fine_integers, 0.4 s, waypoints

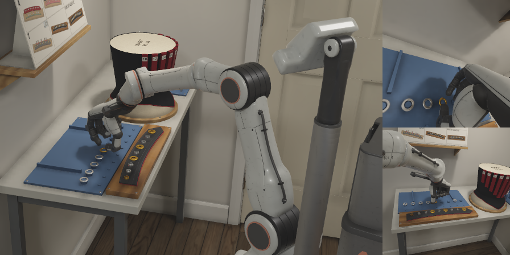R 707 -210 18, 0 0 -100, 96 -27 0, 12, tips 25 42 155, 25 90 157, 9 61 105, -14 57 94, -30 56 84. Base. Camera -259 1199 955, 38 -81 -45, -89 -45 6
70670,-20986,1787,25072,18917,-8,1213,2477,4243,15469,2484,9041,15655,916,6132,10537,-1444,5698,9357,-3021,5558,8427,0,0,0

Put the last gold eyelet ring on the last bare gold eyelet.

70664,-20903,598,25066,18914,0,489,2377,4743,15469,2484,8512,15659,913,6144,10562,-1410,5713,9335,-3060,5631,8355,7,-11,0
